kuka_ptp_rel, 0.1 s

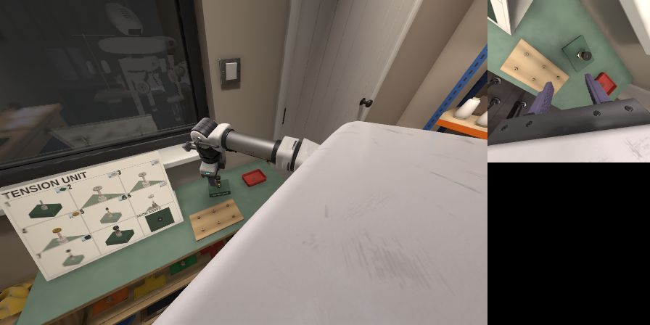R joints 103 107 -84 114 -85 79 160, 603 -343 181, 20 -19 -96, 52 -81 27, 60. Torso joints 606. Base. Camera 225 -66 609, 50 -60 -62, -76 -64 0

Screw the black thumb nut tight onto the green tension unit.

END
